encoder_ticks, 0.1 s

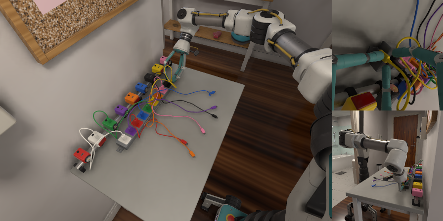R joints 90 60 -94 55 138 -87 -99, 614 -426 35, 1 72 -70, 1 70 72, 19, tips 0 -14 196, 16 6 198, -16 6 198. Torso joints 278. Base. Camera 277 201 681, 32 -53 -79, -88 -47 -4
3074,2726,980,2668,3620,1060,919,19,0,-14,196,16,6,198,-16,6,198,278,0,0,2048

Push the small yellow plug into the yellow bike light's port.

3073,2725,980,2669,3621,1062,920,31,0,-24,199,19,10,198,-19,11,199,278,0,0,2048
